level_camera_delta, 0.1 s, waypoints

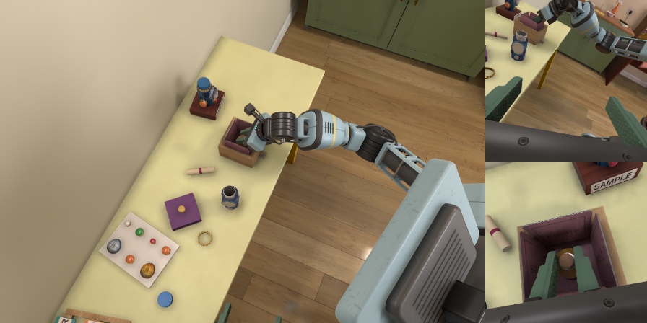R -34 1103 567, -57 78 25, 41 0 91, 21. L -7 948 27, 29 36 89, 95 -19 -24, 110. Camera 1179, -3 92 40, 100 3 0

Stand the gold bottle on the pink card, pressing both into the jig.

R500499500500500500508 L500500500
